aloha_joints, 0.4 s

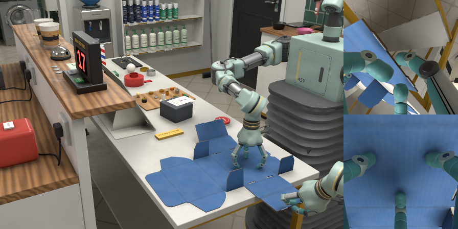R joints 82 1 -93 84 -130 103 173, 465 84 797, 0 0 -100, 52 85 1, 73, tips 0 -45 146, 38 22 146, -39 22 146. L joints 53 61 -57 80 -101 95 70, 483 345 782, -2 -58 -81, 2 81 -58, 10, tips 0 0 147, 17 -9 108, -17 -10 108. Torso joints 285. Base. Camera 1259 971 1531, -43 -80 -42, -88 47 0
[0.919, 1.058, -0.991, 1.393, -1.757, 1.665, 1.220, 0.07, 0.000, 0.000, 0.147, 0.017, -0.009, 0.108, -0.017, -0.010, 0.108, 1.432, 0.011, -1.625, 1.461, -2.272, 1.805, 3.017, 0.52, 0.000, -0.045, 0.146, 0.038, 0.022, 0.146, -0.039, 0.022, 0.146, 0.285, 0.000, 0.000, 0.000]

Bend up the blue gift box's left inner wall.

[0.942, 1.071, -0.965, 1.398, -1.706, 1.707, 1.206, 0.07, 0.000, 0.001, 0.147, 0.016, -0.010, 0.109, -0.016, -0.010, 0.108, 1.414, 0.010, -1.636, 1.451, -2.280, 1.791, 3.017, 0.53, 0.000, -0.045, 0.146, 0.040, 0.023, 0.147, -0.039, 0.022, 0.147, 0.285, 0.000, 0.000, 0.000]
